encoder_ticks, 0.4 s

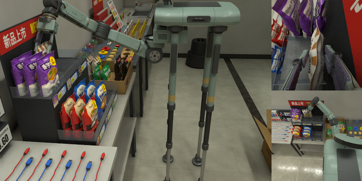R joints -8 114 -64 48 -76 90 -27, 730 465 1186, 9 59 -81, 99 2 12, 41. Torso joints 601. Base. Camera 122 1597 1568, 13 -88 -46, -99 -13 -3
1959,3342,1321,2599,1178,3070,1739,41,601,0,0,2048

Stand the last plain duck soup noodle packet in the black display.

1964,3340,1322,2607,1177,3066,1740,56,601,0,0,2048
